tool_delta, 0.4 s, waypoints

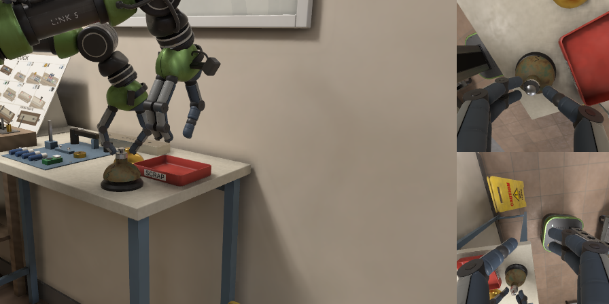R -86 142 712, -4 100 -6, -58 -7 -81, 45, tips 0 -31 146, 12 30 146, -12 30 146. L -230 226 917, -11 99 -4, 92 11 39, 29, tips 0 23 144, 12 -23 146, -12 -23 146. Base. Camera 1196, 1 24 97, 100 -4 0

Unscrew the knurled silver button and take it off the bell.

R499500500500500500501t500500499i500500500m500500500 L500500509499499500506t500505502i500499500m500498501 B500500500
